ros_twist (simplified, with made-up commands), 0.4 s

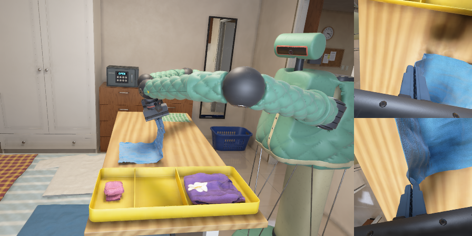R 737 -177 168, -34 0 -94, 94 -2 -34, 2. L 733 39 168, -34 1 -94, 94 -2 -34, 2. Base. Camera 862 1107 546, -17 -95 -28, -98 16 7

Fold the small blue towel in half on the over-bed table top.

right_twist: {linear: {x: 0.010, y: -0.001, z: -0.001}, angular: {x: 0.00, y: 0.00, z: 0.02}}
right_gripper: {position: 0.004}
left_twist: {linear: {x: 0.010, y: -0.002, z: -0.001}, angular: {x: 0.00, y: 0.00, z: 0.02}}
left_gripper: {position: 0.004}
cmd_vel: {linear: {x: 0.000, y: 0.000}, angular: {z: 0.000}}
